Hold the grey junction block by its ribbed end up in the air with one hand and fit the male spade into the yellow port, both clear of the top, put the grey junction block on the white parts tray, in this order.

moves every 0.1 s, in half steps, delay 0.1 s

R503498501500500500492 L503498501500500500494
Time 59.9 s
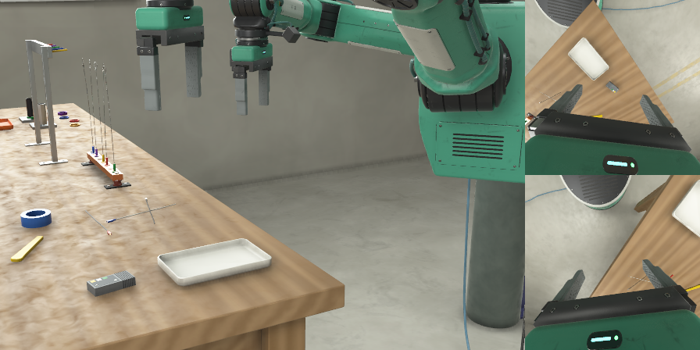C516 R494560585500600499465500406110e535517668 L467539481501600499465500406110e536490418

R501498502500504500500 L501498502500502500500
R498500501500510500485 L499500503500506500494
R492502503499522498500 L495504503501512502500
R486502504499534498492 L491508504500518504494
R479504504497550499500 L487514506500524504500
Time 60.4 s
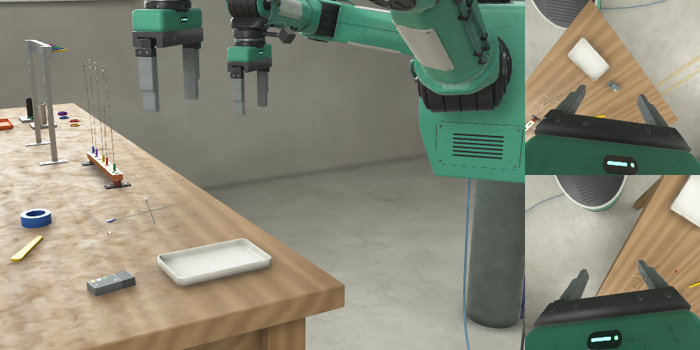C516 R491560585502600499451500413086e535518668 L466540481500600500457500410092e535490418

R472506504496564498492 L484518508502532503494
R463510505496576498500 L479524509503540505500
R457512507496586498492 L475532509503544505494
R451514505494590499500 L473538510503546505500
R448516508494590499492 L473540510503546505494
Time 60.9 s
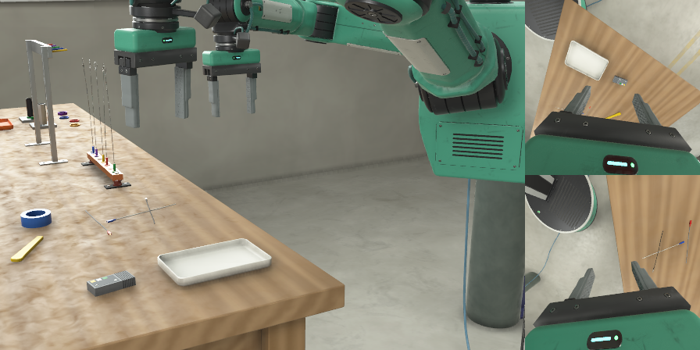C516 R480563586502600494405500467070e533519666 L459548483497600503427500431080e530494418

R446518509494590502500 L476542511505546504500
R445518507494590502492 L476542511506546506494
R445518507495590503500 L478544510506546506500
R445520507495590503492e492502484 L479546509505546504494
R446524509496590505500 L482546509507548503500
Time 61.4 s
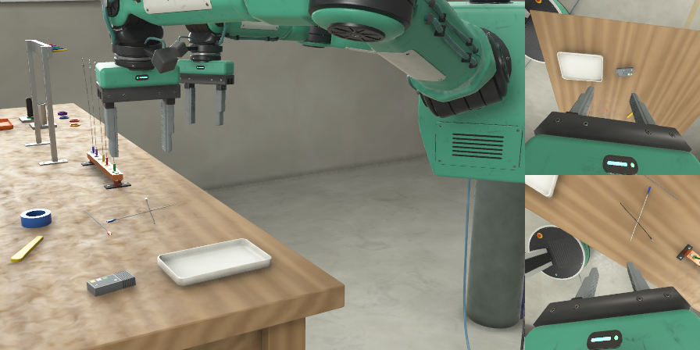C516 R465569588495599490413500549046e531520662 L452561485497599510405500468062e525499419

R445524511494590506492 L482546509507548503494
R447526510495590508500 L484546508506546501500
R447528510497592507492 L487546509506546501494
R452532510499592506500 L487546509506546501500
R453534509500590507491 L488548508506546501494
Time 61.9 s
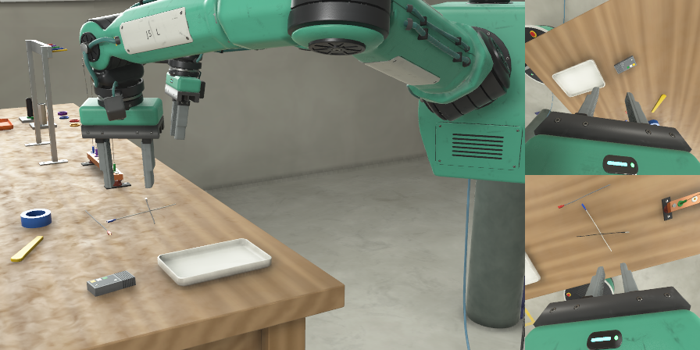C516 R450577591485599497480500598030e528522656 L447575487502599516401500512050e519502422

R454536510500590507500 L490548507507546500500
R457536511500590507500 L492550505506546498500
R463540512503590508500 L493550504504546500500
R467544512504590507500 L493548504504546500500
R473546510504588507500 L495548503506546498500
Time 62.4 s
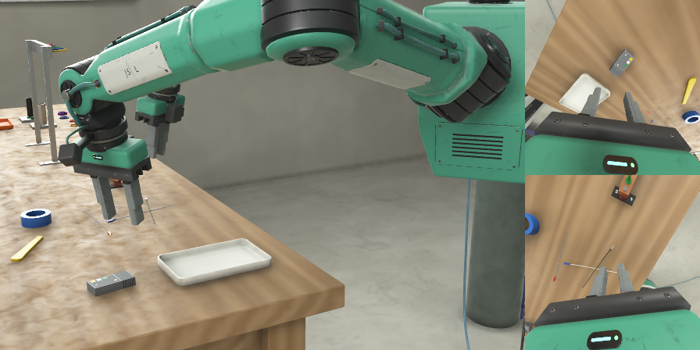C516 R438589594483598513559500580021e523527642 L445589489511598518415500553044e511505427

R479544509503584505500 L498546504505544497500
R487542506505574504500 L501540502503538498500
R496538505504560502500 L502534503502530499500e474500526
R499530503504544502500 L503528501502522499500e475492528
R500524504502530503500 L503520501500516500500
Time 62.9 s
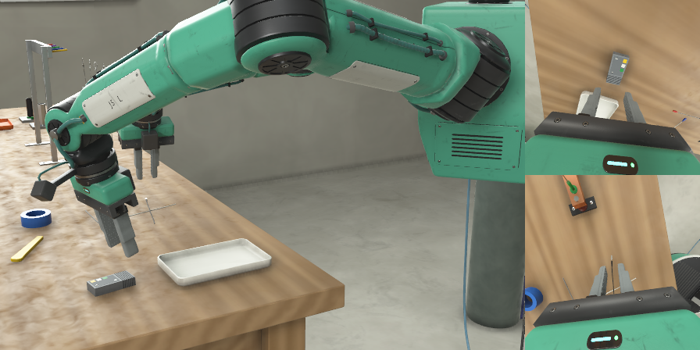C516 R434600595493597524595499530021e520534627 L444600489520597516437500577044e504506434

R504516502501518502500 L503514501
R504510502 L503508501500502500500
R503504501 L503502501
hold
hold
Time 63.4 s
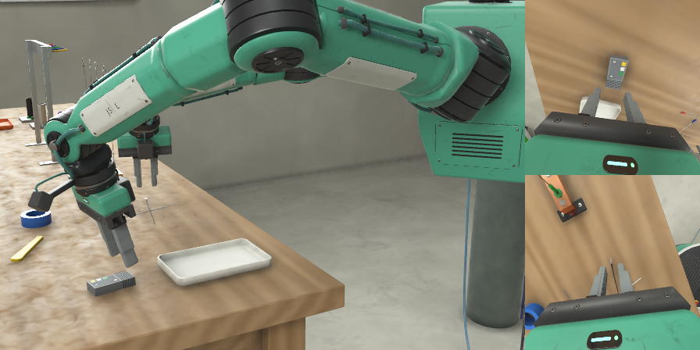C516 R434603595494597525597500523021e520536624 L444602489521597516440500580044e503507435

hold
hold
hold
R507496503 L504494502
R507494503
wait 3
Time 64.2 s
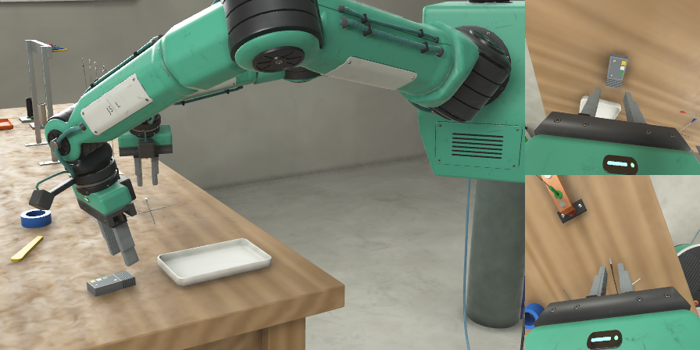C516 R434602595494597525597500523021e520536625 L444602489521597516439500580044e503506435

R502510499 L503508501
R502522499 L503520501e488498515
R499528498 L503526501e484492523
R498526501 L501526502e484498520
R502524499 L501524502
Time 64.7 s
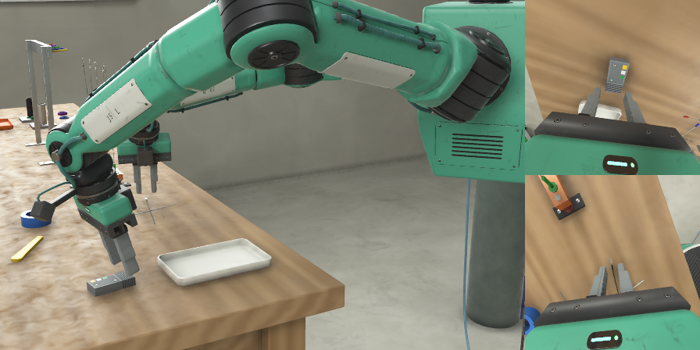C516 R433608595495597525597500523021e520539622 L444607489521597516440500580044e501506438

R503520501 L503522501
R504516500 L503514501
R506510501 L504508502
R504504502
L501500502
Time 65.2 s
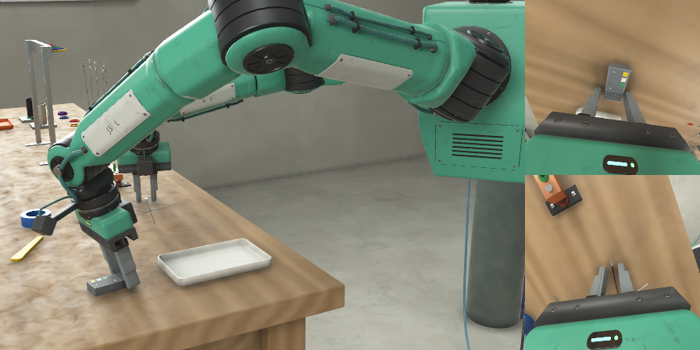C516 R433612595494597525597500523021e520541620 L444612489521597516440500580044e500507438

hold
hold
R504502502
R504500502500500500479 L503498501501500502460
L503498501501500502460
L503496501500500500468
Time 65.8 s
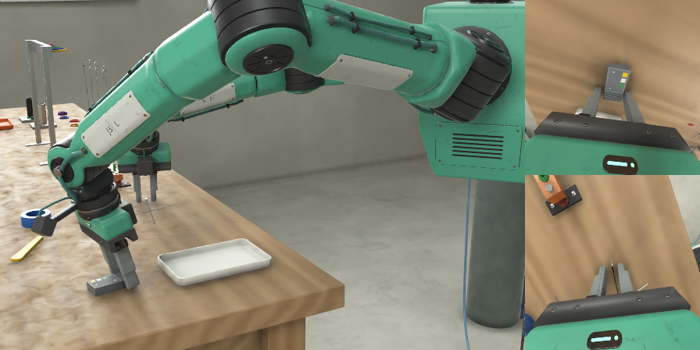C516 R433612595494597525597500523007e520541620 L444612489520597516440499580031e500508438

hold
hold
R504498502 L503492501
R504492502 L503486501
R506480501497498502500 L504474502499502503500
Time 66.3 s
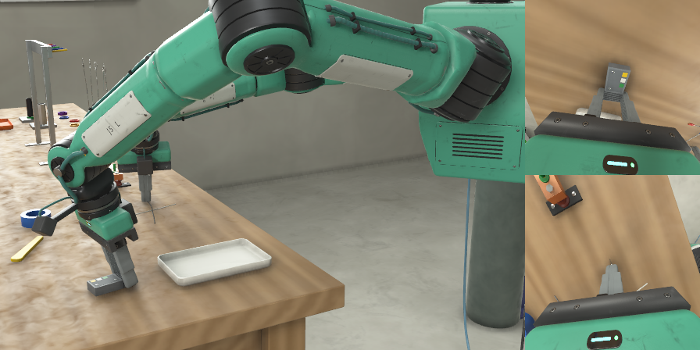C516 R433611595494597525597500523000e520541621 L444611489521597516440500580031e500507438

R506466498493496504500 L505464504500506504500
R509454496485490510500 L507450510503514512500
R512448492474484515500 L506442517506522520500
R517440486461478521500 L509434528507532529500
R525436479451472527500 L513432535508542535500
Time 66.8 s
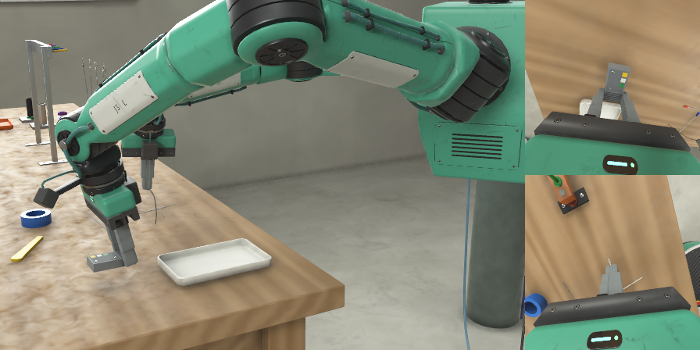C516 R435601593484598510594512531000e523535642 L445600492511598517451491587031e507503432

R534436475446468530500 L518434546511546538500
R541438471443466530500 L519440552512548540500
R547440470443466530500 L521446558512548540500
R551442469443466530500 L524452563512548540500
R556446469443466530500 L526456569512548540500
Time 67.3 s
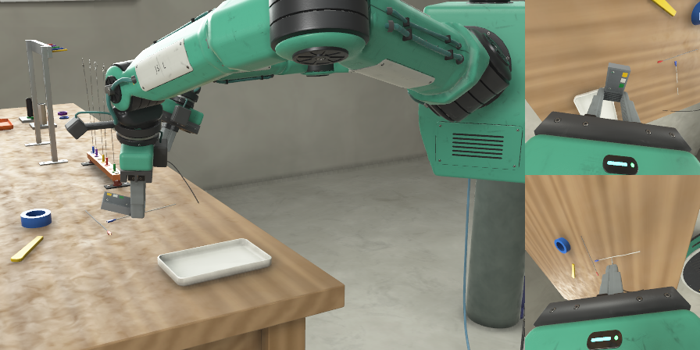C516 R444585586464582456575554539000e538544673 L449584505486595527499472596031e517505422

R559448466443466530500 L528460572513548542500
R564450466441466531500 L529464574513548542500
R566452466441466531500 L531466573512548540500
R568456465443466530500 L532470575512546540500
R570456464444466531500 L533474576513548542500
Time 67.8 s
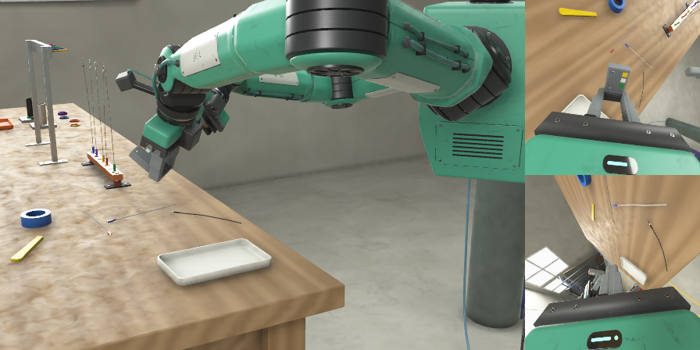C516 R460571577467538413545587521000e553571680 L456574525469582548551472581031e519507420

R570458464442466533500 L534478578513548542500
R567458464441466531500 L534480578512548540500
R558464465445468529500 L532486572511544536500
R548468464450472525500 L529490563510540534500
R530474466461478521500 L524494551507532526500
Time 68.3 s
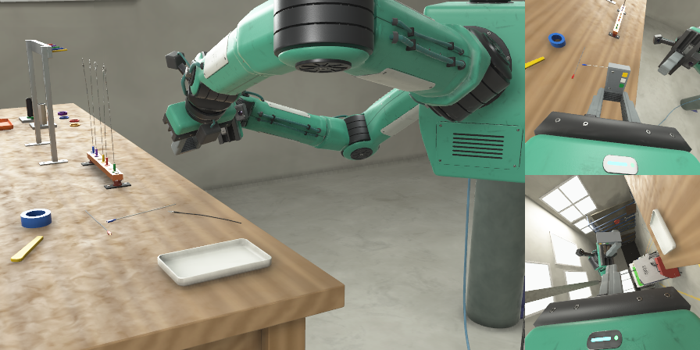C516 R477561568492485401518597483000e560599661 L464570545468564570587491548031e514506424

R514480470472484516500 L517496541506522517500
R504488481485492507500 L511498528504512509500e481488522
R500494488494496502500 L509500518e486488516
Le492490510
R502498499
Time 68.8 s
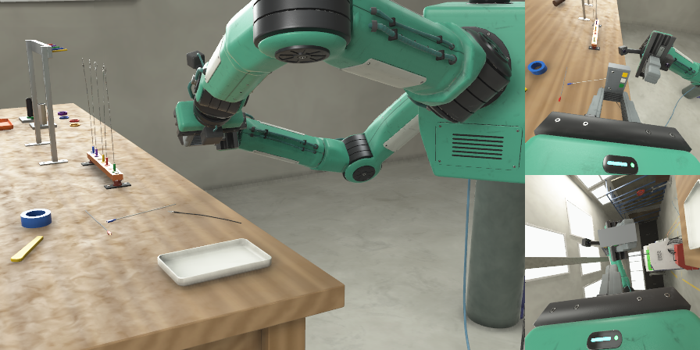C516 R479558562504467406512594468000e558602651 L467569553471557577594500535031e511503429

hold
L501498502
hold
hold
L504500502
